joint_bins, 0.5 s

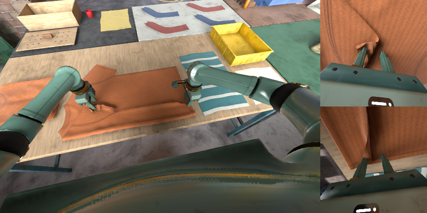R joints 51 43 -69 97 89 -100 -10, 438 -232 826, -1 1 -100, 100 1 -1, 40. L joints 48 30 -47 70 82 -107 -30, 528 272 821, 0 0 -100, 100 0 0, 40. Torso joints 372. Base. Camera 119 -13 1391, 48 -10 -87, -20 -98 0

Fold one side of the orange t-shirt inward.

133 119 130 111 127 129 118 93 135 120 130 112 107 154 109 92 128 128 128 128
